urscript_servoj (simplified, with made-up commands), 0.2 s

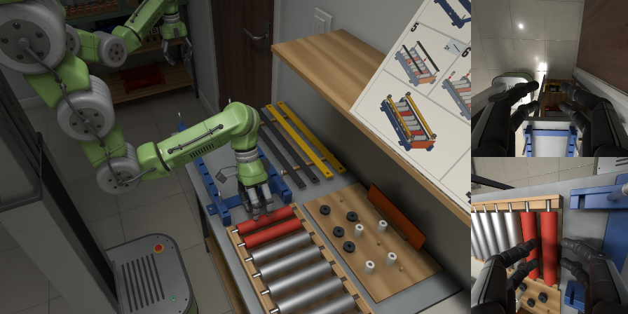R joints 3 13 -20 112 110 129 35, 438 -311 65, 0 -39 -92, 0 92 -39, 36, tips 18 -26 146, 18 26 147, -18 26 147, -18 -26 146. L joints 32 -6 53 67 62 -151 -149, 442 421 170, 0 0 -100, 100 0 0, 33, tips 18 25 147, 18 -25 147, -18 -25 147, -18 25 147. Torso joints 822. Base. Camera 190 -835 799, 25 69 -68, 92 -39 -5
right: servoj([0.0442, 0.2287, -0.3541, 1.9566, 1.9213, 2.2501, 0.6180])
right: rq_move(182)
right: set_thumb([0.018, -0.026, 0.146])
right: set_index([0.018, 0.026, 0.147])
right: set_middle([-0.018, 0.026, 0.147])
right: set_ring([-0.018, -0.026, 0.146])
left: servoj([0.5535, -0.1027, 0.9168, 1.1744, 1.0895, -2.6305, -2.6052])
left: rq_move(188)
left: set_thumb([0.018, 0.025, 0.147])
left: set_index([0.018, -0.025, 0.147])
left: set_middle([-0.018, -0.025, 0.147])
left: set_ring([-0.018, 0.025, 0.147])
set_torso([0.822])
set_base([0.000, 0.000, 0.0000])

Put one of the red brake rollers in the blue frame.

right: servoj([0.0492, 0.2265, -0.3443, 1.9634, 1.9086, 2.2682, 0.5960])
right: set_thumb([0.018, -0.026, 0.147])
right: set_index([0.018, 0.027, 0.146])
right: set_middle([-0.018, 0.027, 0.146])
left: servoj([0.5532, -0.1120, 0.9625, 1.1521, 1.1201, -2.6668, -2.5742])
left: set_index([0.018, -0.024, 0.147])
left: set_middle([-0.018, -0.024, 0.147])
left: set_ring([-0.018, 0.024, 0.147])
set_torso([0.812])
set_base([0.000, 0.000, 0.0001])
